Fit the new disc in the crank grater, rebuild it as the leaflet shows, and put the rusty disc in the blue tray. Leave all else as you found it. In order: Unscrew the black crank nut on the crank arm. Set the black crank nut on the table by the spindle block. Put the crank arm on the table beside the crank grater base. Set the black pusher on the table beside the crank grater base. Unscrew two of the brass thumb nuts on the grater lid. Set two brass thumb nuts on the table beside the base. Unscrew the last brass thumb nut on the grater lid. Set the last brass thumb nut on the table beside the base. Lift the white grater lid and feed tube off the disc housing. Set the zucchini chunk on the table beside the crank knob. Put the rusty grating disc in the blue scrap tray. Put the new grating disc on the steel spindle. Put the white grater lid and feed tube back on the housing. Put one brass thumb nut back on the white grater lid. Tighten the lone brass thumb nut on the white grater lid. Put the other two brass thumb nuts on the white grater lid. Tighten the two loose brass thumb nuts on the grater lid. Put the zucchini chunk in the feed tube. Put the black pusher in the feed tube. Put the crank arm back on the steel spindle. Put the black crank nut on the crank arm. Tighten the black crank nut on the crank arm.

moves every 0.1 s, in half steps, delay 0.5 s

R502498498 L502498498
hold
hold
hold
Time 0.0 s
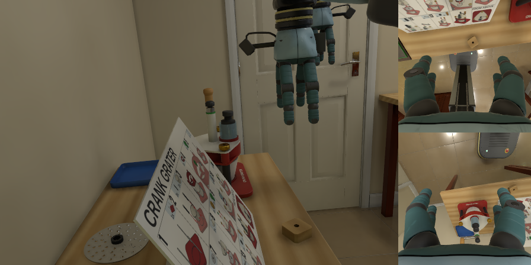C516 R580519475500600500485500401112t519434631i519566631m481566631r481434631e654479488 L537532385500600500515500599112t519566631i519434631m481434631r481566631e543491310

L502500496
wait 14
R502494496 L502494498
R502480496e498482502 L502480498e500482502
R502460496e498462502 L502460498e500462502
R502442498e498446502 L502442498e500444502
R502432496e496440502 L502432496e500436502
R502430496e496442502 L502430496e500436502
R502436496e496444502 L502436496e500440502
R502450498e500442500 L500452498e500448500
L502470498
hold
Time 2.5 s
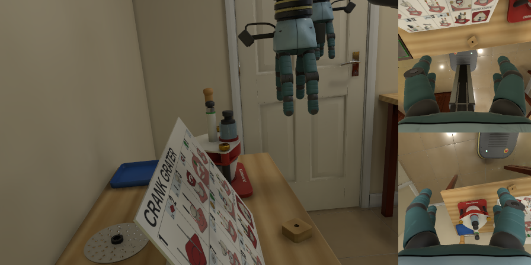C516 R580513475500600500485500401112t519434631i519566631m481566631r481434631e654472488 L537526385500600500515500599112t519566631i519434631m481434631r481566631e543484310

L502496496
hold
hold
hold
B502495501
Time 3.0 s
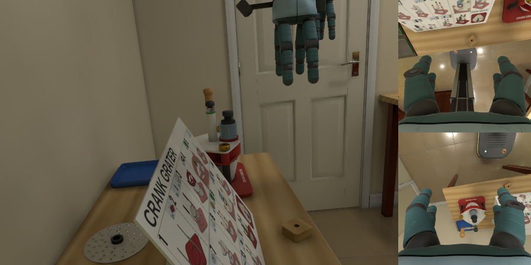C516 R580503475500600500485500401112t519434631i519566631m481566631r481434631e654462488 L537516385500600500515500599112t519566631i519434631m481434631r481566631e543475310

B504487503
B507478506
B510470509
B513462510
B515455512
B516450513
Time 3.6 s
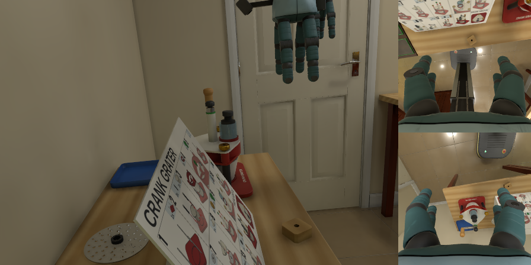C516 R580502475500600500485500401112t519434631i519566631m481566631r481434631e654462490 L537516385500600500515500599112t519566631i519434631m481434631r481566631e543475312

B518446515
B519442516
B520439517
B521438517
B521438517
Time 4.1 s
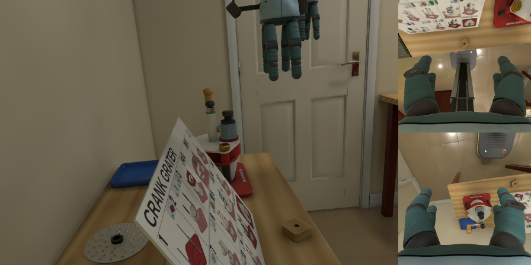C516 R573503493500600500489500401112t519434631i519566631m481566631r481434631e645462511 L533516401500600500511500599112t519566631i519434631m481434631r481566631e542475329

B520440516
B519443515
B518447514
B516452513
B514458512
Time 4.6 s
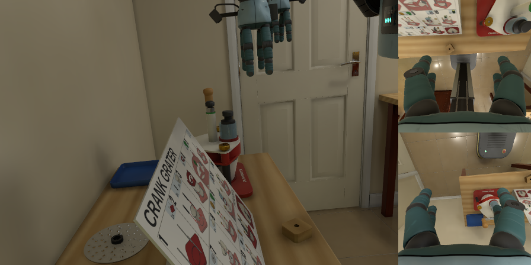C516 R560503521500600500494500400112t519434631i519566631m481566631r481434631e630462544 L525516427500600500506500600112t519566631i519434631m481434631r481566631e538475356

B511465510
B509473507
B506482505
B503491503
hold
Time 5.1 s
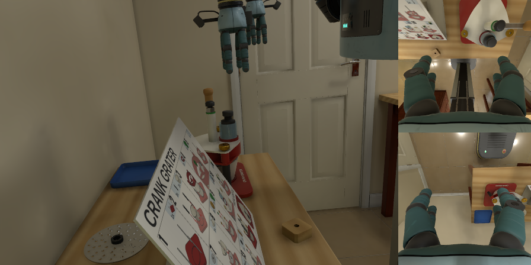C516 R546503545500600500500500400112t519434631i519566631m481566631r481434631e616462571 L516516450500600500500500600112t519566631i519434631m481434631r481566631e533475378

hold
hold
hold
hold
hold
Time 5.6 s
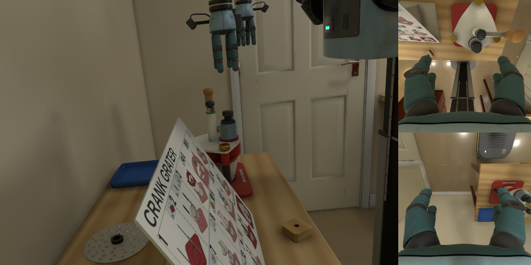C516 R541503554500600500502500400112t519434631i519566631m481566631r481434631e612462579 L513516458500600500498500600112t519566631i519434631m481434631r481566631e532475384

hold
hold
hold
hold
hold
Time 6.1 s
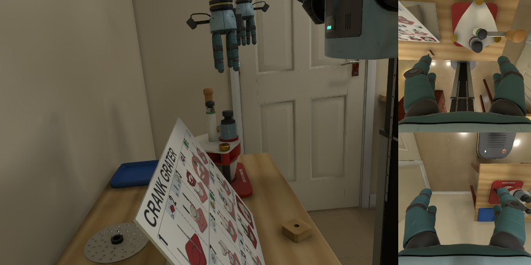C516 R541503554500600500502500400112t519434631i519566631m481566631r481434631e612462579 L513516458500600500498500600112t519566631i519434631m481434631r481566631e532475385

hold
hold
R496500496500502504500
R488504493497506510500
R475508490495510516500
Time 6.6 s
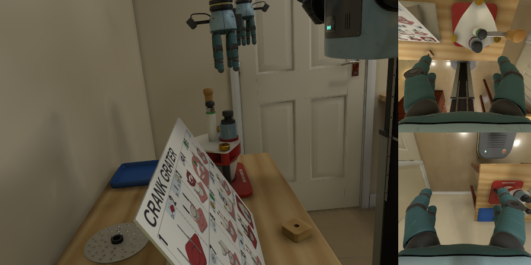C516 R541503553500600500502500400112t519434631i519566631m481566631r481434631e612462579 L513516458500600500498500600112t519566631i519434631m481434631r481566631e532475385

R463510487492516524500
R449512484490520531500
R437512480485526539500
R425508477479530545500e510516503
R416502472474532552500
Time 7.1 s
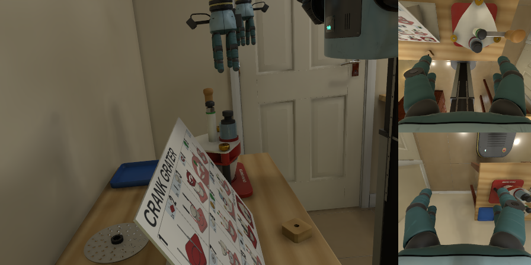C516 R540503553498600499500499400112t519434631i519566631m481566631r481434631e612462579 L513516458500600500498500600112t519566631i519434631m481434631r481566631e532475385

R408494469468534558500
R402482465461534565500
R401468459453534569500e516518499
R405450455445532574500e520524499
R413432450434528578500e520530499
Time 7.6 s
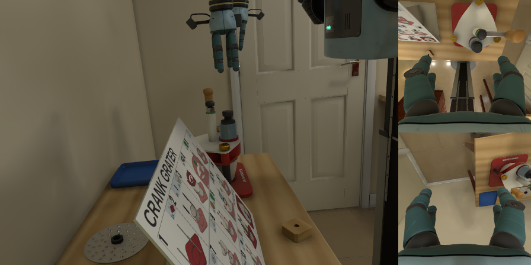C516 R527506550475596492486488402112t519434631i519566631m481566631r481434631e613464579 L513516458500600500498500600112t519566631i519434631m481434631r481566631e532475385

R428412445424522579500e522526498
R446394442416514580500e520528497
R470376440416504584500e520530497
R496374442451486593500e516534499
R518394445515474597500e514536499
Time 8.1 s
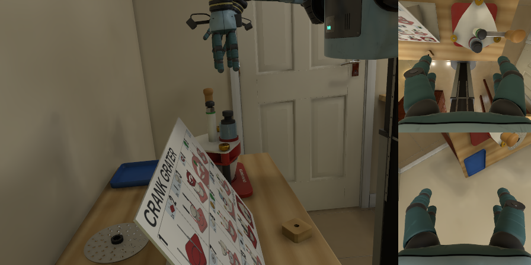C516 R507501543434572478477453415112t519434631i519566631m481566631r481434631e616468579 L513516458500600500498500600112t519566631i519434631m481434631r481566631e532475385

R530424444577472602500e506530500
R536450442617476602500e502528502
R543472435635480604500e500528502
R547488431639480604500e498528502
R551506427641480604500e498528502 Le500504500
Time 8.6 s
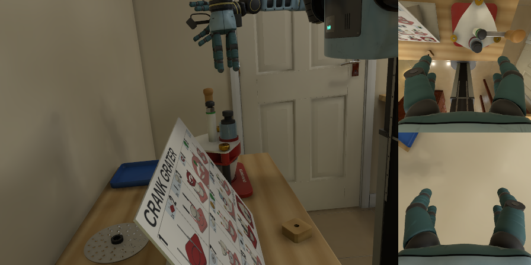C516 R497479532409511460512416448112t519434631i519566631m481566631r481434631e620474579 L513516458500600500498500600112t519566631i519434631m481434631r481566631e532475385

R553518426635478602500e496526502 Le500504500
R564520418608458584500e486524505 Le500502500
R576518419565434543500e471518510 Le498502502
R587524430537416491500e459510513
R592548448535412452500e443510516 Le500496500
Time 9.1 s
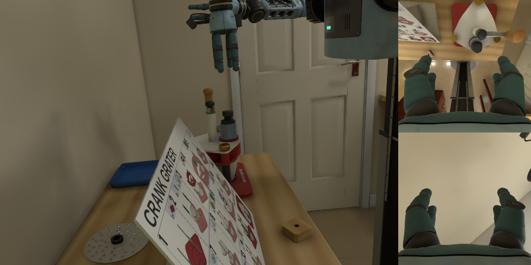C516 R505470520419488443557501418112t519434631i519566631m481566631r481434631e621479579 L513516458500600500498500600112t519566631i519434631m481434631r481566631e532475385

R589588460560416450500e421514516
R574622477588422468500e399512517
R552644500607430489500e391500512
R526644532616442500500e391484508
R506628563616454502500e404470503
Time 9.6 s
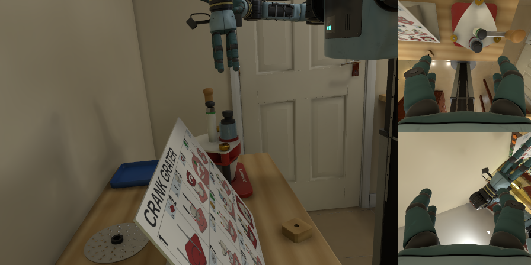C516 R519473504450499413568562460112t519434631i519566631m481566631r481434631e616483580 L513516458500600500498500600112t519566631i519434631m481434631r481566631e532476385

R490602589614468502500
R479572605608478504500
R474546610600488503500e436460492
R472522606590496504500e449462490
R473504596576502505500
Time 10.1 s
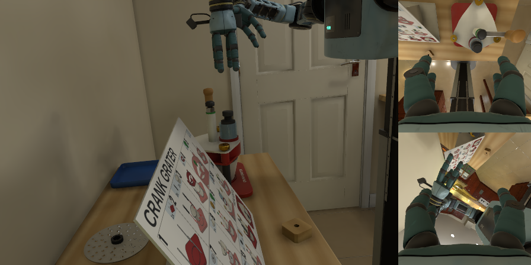C516 R531499503497558419580551533112t519434631i519566631m481566631r481434631e598483583 L513516458500600500498500600112t519566631i519434631m481434631r481566631e532475385

R478494581562506504500
R484488561548506503500e478476492
R491490539532504502500e488466493
R496492522e496474496
hold
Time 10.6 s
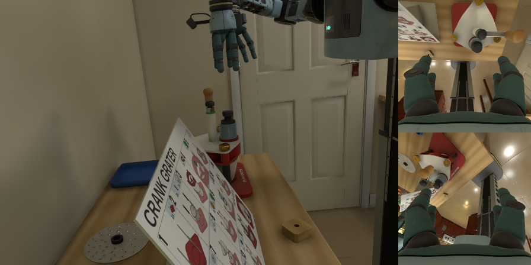C516 R527513525503596473572517567112t519434631i519566631m481566631r481434631e586476582 L513516458500600500498500600112t519566631i519434631m481434631r481566631e532475385

R504496502504502500500
hold
R502498496
hold
R497502490496504500500t500511500i500489500m500489500r500511500 L500500498500510500500t500489500i500511500m500511500r500489500
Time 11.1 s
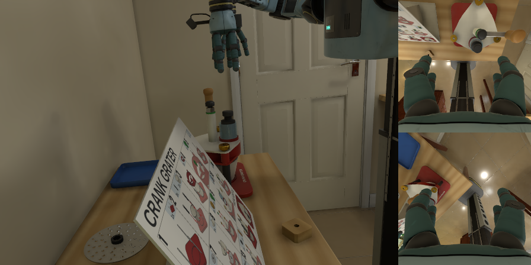C516 R524512536500600499574500567112t519434631i519566631m481566631r481434631e584472581 L513516458500600500498500600112t519566631i519434631m481434631r481566631e532475385

R488510475490512501500t500512500i500488500m500488500r500512500 L494502502500530500500t500488500i500512500m500512500r500488500
R475518460482524499500t500511500i500489500m500489500r500511500 L488506505500554500500t500489500i500511500m500511500r500489500
R464528445476532498500t500511499i500490499m500490499r500510499 L479510509500578500500t500489500i500511500m500511500r500489500
R456532437470538496500t500511500i500489500m500489500r500511500 L475512512502594500500t500489500i500511500m500511500r500489500
R455534433468540496500t500511500i500489500m500489500r500511500e461492487 L473514512502602500500t500489500i500511500m500511500r500489500
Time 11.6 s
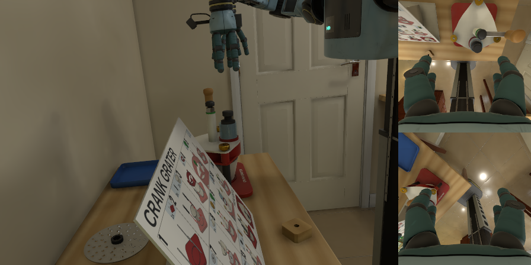C516 R524512536500600500574500567112t519435631i519565631m481565631r481435631e584471581 L513516458500600500498500600112t519566631i519434631m481434631r481566631e532475385

R453534431466542494500t500512500i500488500m500488500r500512500 L475514514502606500500t500489500i500511500m500511500r500489500
R453534429467542492500t500511500i500489500m500489500r500511500 L475514512500606502500t500489500i500511500m500511500r500489500
R453534429467542490500t500505500i500491500m500491500r500509500 L475514514500608502500t500489500i500511500m500511500r500489500
R453534429467542488500t500503500i500495500m500495500r500505500 L475516512502608500500t500493500i500511500m500511500r500489500
R453534431467542488500t500503499i500496499m500496499r500504499 L475518512502608500500t500495500i500505500m500505500r500495500
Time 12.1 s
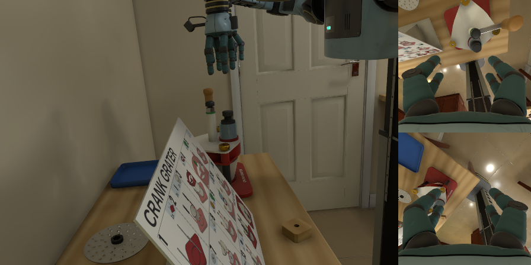C516 R518516527501599487585506553076t519455631i519547631m481547631r481453631e579468579 L510517460501600500541500591076t519545631i519453632m481453632r481547631e531476388

R453536431467540486500t500513498i500483497m500483497r500517497 L475518512502608500500t500496500i500505500m500505500r500495500
R456534435469538486500t500501500i500499500m500499500r500501500 L477518510500608502500t500495499i500507499m500507499r500493499
R464528443473532486500t500497501 L477520512500608502500t500485496i500522494m500522494r500478494
R473520458479524490500t500494501 L479522511500608500500t500500499i500502500m500502500r500498500
R486510475 L481524511502608500500t500504501
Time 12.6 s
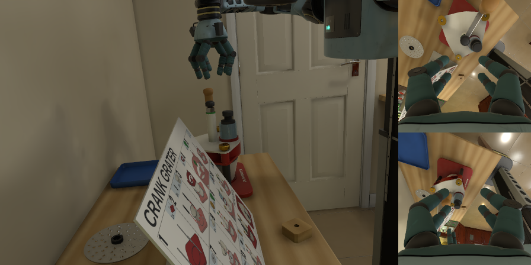C516 R508523513502594465596508525052t519466631i519535631m481535631r481465631e570467576 L504521463501600500591500541046t519531632i519468632m481468632r481532632e531477392

L485526507502606500500i500491502m500491502r500509502
R500500494498502500500 L488526505502600500500
L494528502500582502500
L498530500500554502500
L500530498500528502500
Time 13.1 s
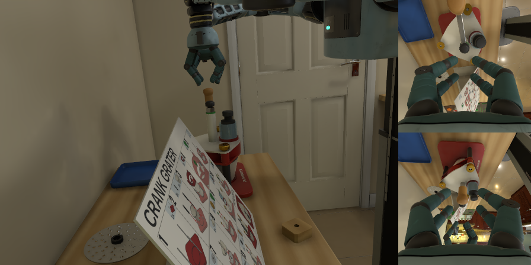C516 R500529502501586449600501503048t519468631i519532631m481532631r481468631e563468572 L499525466501600500595499469026t519522630i519480630m481480630r481520630e531479397

L502520498500512500500
L502510498
hold
hold
hold
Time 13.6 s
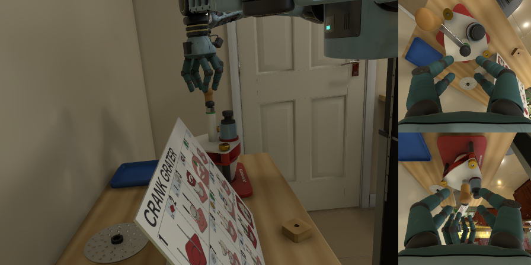C516 R500529501500585447600500501049t519467631i519533631m481533631r481467631e563469572 L497531467500600500564500423037t519527631i519473631m481473631r481527631e531481398

hold
hold
R504496496 L504498496
R504496494
hold
R504498496 L504498496
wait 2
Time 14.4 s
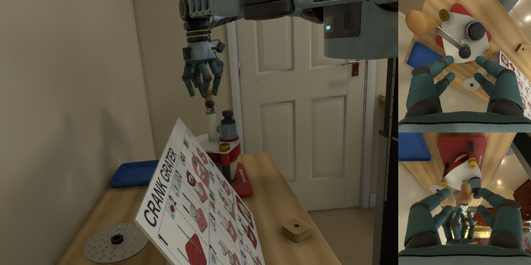C516 R500529501500585447600500501049t519467631i519533631m481533631r481467631e563469572 L497533467500600500561500421037t519527631i519473631m481473631r481527631e531482398

hold
R505514490500502500500t500504499i500494499m500494499r500506499 L502514498
R505528482t500518496i500473493m500473493r500527493 L500528498502500500500
R506540476t500508499i500487498m500487498r500513498e481504489 L500540498
R502542474500502500500t500497501i500504501m500504501r500496501e479500486 L500542496
R502534476 L502536496
R503526480i500510502m500510502r500490502 L504528496
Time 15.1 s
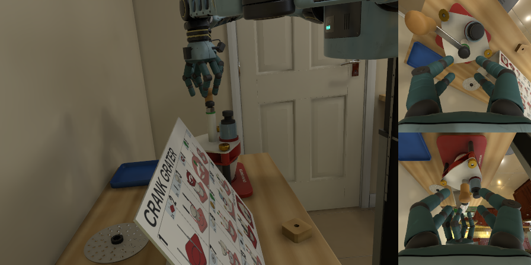C516 R500529501500585447600500501049t519467631i519533631m481533631r481467631e563469572 L497532467500600500561500421037t519527631i519473631m481473631r481527631e531482398

R503514488 L504516498500500502500
hold
R502502496
hold
L502498498
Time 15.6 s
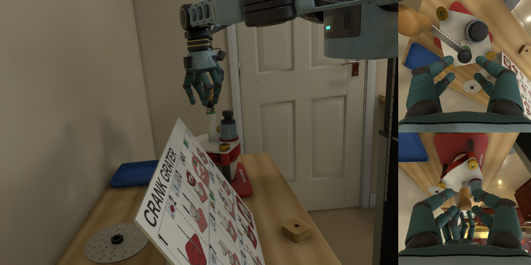C516 R500536497500585447600500500038t519472631i519526631m481526631r481474631e560469570 L496540466501600500561500421037t519527631i519473631m481473631r481527631e531485397

R502498498
Rt500505500i500495500m500495500r500505500
hold
Rt500505500i500495500m500495500r500505500
Rt500505500i500495500m500495500r500505500
Rt500501500i500498500m500498500r500502500
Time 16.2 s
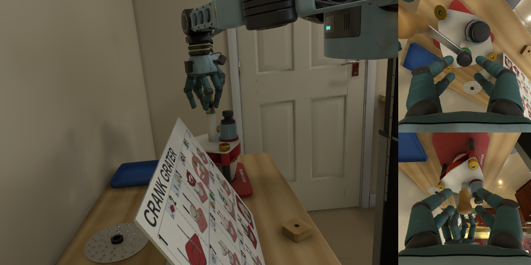C516 R500538496500585447600500500042t519471631i519529631m481529631r481471631e559469570 L497541467500600500561500421037t519527631i519473631m481473631r481527631e531486398

Rt500505499i500492498m500492498r500508498
Rt500509497i500486495m500485495r500515495
Rt500512496i500482493m500481493r500519493
Rt500508497i500487495
Rt500494503i500510504m500499501r500501501
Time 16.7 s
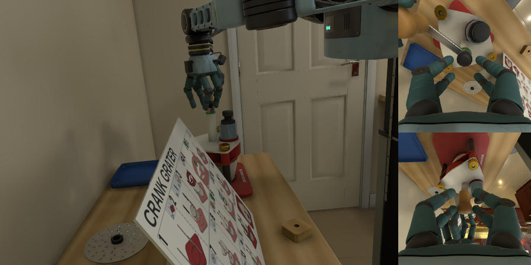C516 R500538496500585447600500500028t519478631i519522631m481523631r481477631e559469570 L497541467500600500561500421037t519527631i519473631m481473631r481527631e531486398

Ri500514506
hold
hold
Lt500494500i500506500m500506500r500494500
Rm500497499r500503499 Lt500488500i500512500m500512500r500488500
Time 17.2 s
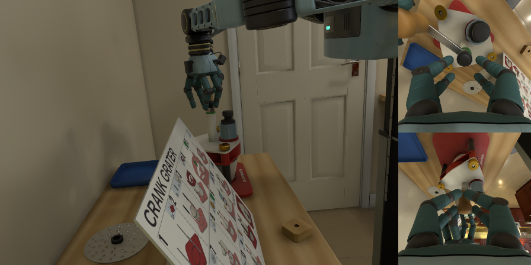C516 R500538496500585447600500500004t519487628i519507626m481521631r481479631e559469570 L497541467500600500561500421037t519527631i519473631m481473631r481527631e531486398

Rr500504499 Lt500498500i500502500m500502500r500498500
Lt500494498i500509497m500509497r500491497
Rm500496499 Lt500490496i500515494m500514494r500486494
Rr500504499 Lt500486495i500521492m500520492r500480492
L504498496500492500500m500514495r500486495
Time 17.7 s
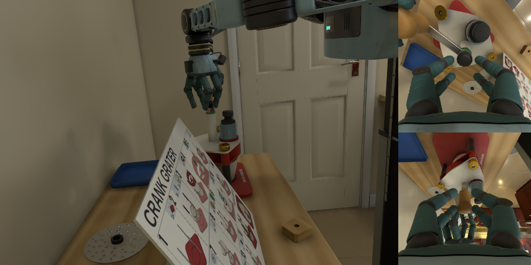C516 R500538496500585447600500500023t519480631i519520631m481522632r481478632e559469570 L497541467500600500561500421031t519524631i519476631m481476631r481524631e531486398

Rr500505499 L509498493500450500500
Rm500495499 L515498487500404500500
L521498485500364500500
Rr500505499 L525498488502346500500
Rm500494499 L526498494502340500500
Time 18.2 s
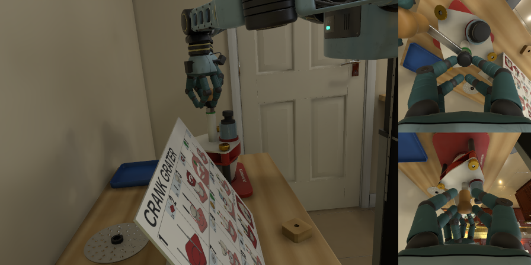C516 R500538496500585447600500500023t519480631i519520631m481522631r481478631e559469570 L497541467500600500562500421021t519519630i519482630m481494626r481506626e531486398

Rr500506498 L528498500500338500500
L528498506500338500500
Rr500507498 L525498510500336500500e501516508
Rm500494498 L521498514500336500500
L517498517500336500500
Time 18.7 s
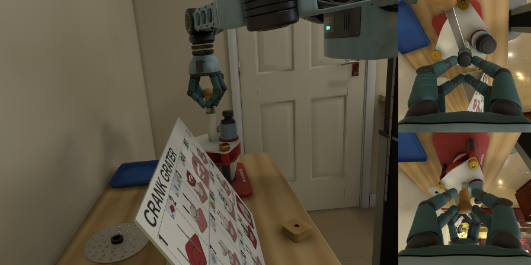C516 R500538496500585447600500500023t519480631i519520631m481521631r481479632e559469570 L500541465500600500600500491020t518519630i519482630m481494626r481506626e531487394

Rm500493498 L511498521500338500500
Rr500507498 L506498523500338500500
Rm500493498 L500498522500338500500
Rr500508498 L496498522500336500500
L491498519500336502500
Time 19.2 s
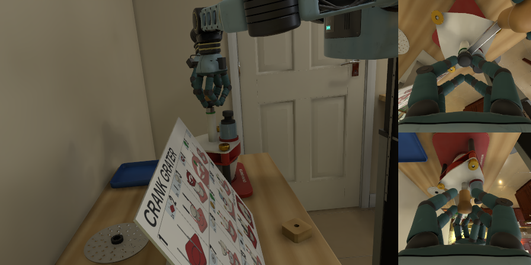C516 R500538496500585447600500500023t519480631i519520631m481521631r481479631e559469570 L504541467500600500553500585020t518519630i519482630m481494626r481506626e531489395

Rm500492498 L485498517500336502500
L481498513500338502500
L479498507500338500500
L476498502500338500500
Rr500509498 L476498496500338500500e505514516
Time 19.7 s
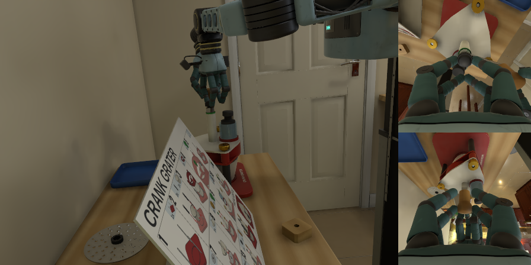C516 R500538496500585447600500500023t519480631i519520631m481521631r481479631e559469570 L504541472501600500448501585020t518519630i519482630m481494626r481506626e532491401

Rm500492497 L477498490500336500500
Rr500509497 L479498484500336500500
Rm500491497 L483498481500336500500
Rr500509497 L488498477498338500500
L492498473498338500500
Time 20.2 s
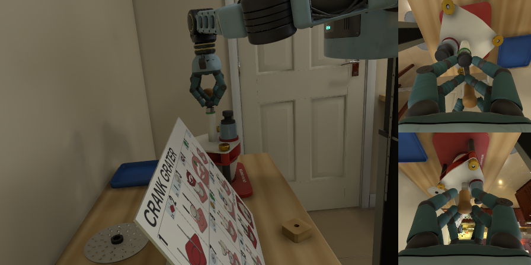C516 R500538496500585447600500500023t519480631i519520631m481521631r481479631e559469570 L500541474501600500400501492020t518518630i519481630m481494626r481506626e532492405

Rr500509497 L496498474498346500500
L499498480500386502500
Rr500510497
Rm500490497 L503498492
L502498496500492500500
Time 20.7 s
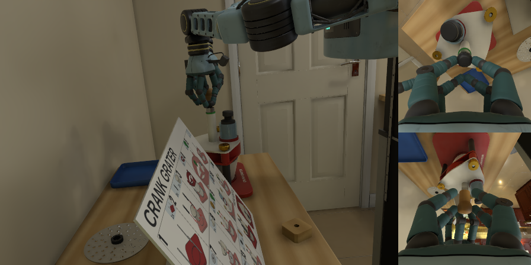C516 R500538496500585447600500500023t519480631i519520631m481521631r481479631e559469570 L496541471501600500463501407020t518518630i519481631m481494626r481506626e533495404

hold
hold
hold
Rm500489497 L504498498500502500500t500494498i500510497m500503499r500497499
L504498498500504500500t500501500i500501500m500499500r500499500
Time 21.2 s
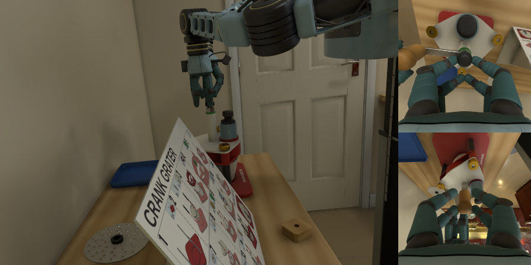C516 R500538496500585447600500500023t519480631i519520631m481521631r481479631e559469570 L496541469500600500512500401020t518518630i519481631m481494626r481506626e533496402

Lt500502500i500498500m500498500r500502500
Rr500511497 L502498498500506500500t500504500i500496500m500496500r500504500
L502498498500510500500i500496500m500496500r500504500
Rm500489497 L502498500500520500500m500497500
L504498506500558500500i500499500m500491502r500509502
L505498514500600500500m500490503r500511503
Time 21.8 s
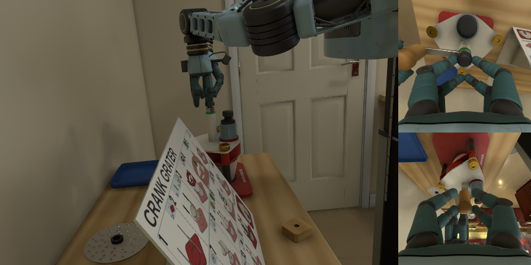C516 R500538496500585447600500500023t519480631i519520631m481521631r481479631e559469570 L496541469500600500511500401024t518520630i519480631m481492627r481507627e533496402

L509498519500632500500m500490503r500510503
Rm500488497 L513500519500646500500t500501500m500493502r500507502
Rr500512497 L519498517502652500500t500501501m500496502
L521498514502654500500m500497501r500503501
L526498508502656500500
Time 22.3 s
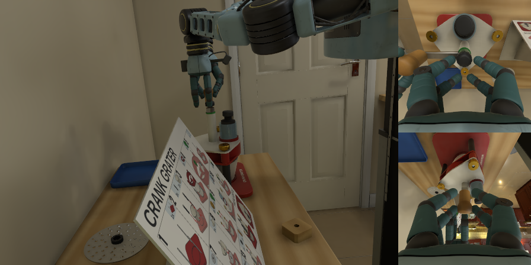C516 R500538496500585447600500500023t519480631i519520631m481521631r481479631e559469570 L496541470500600500485500401030t518523630i519476631m481484628r481516628e533495403

Rm500488496r500512496 L526498504500656500500
L526500500500656500500e498496496
L526500496500654500500e499498492
L525500490500654500500i500499500e499500484
Rr500513496 L525498484500654500500
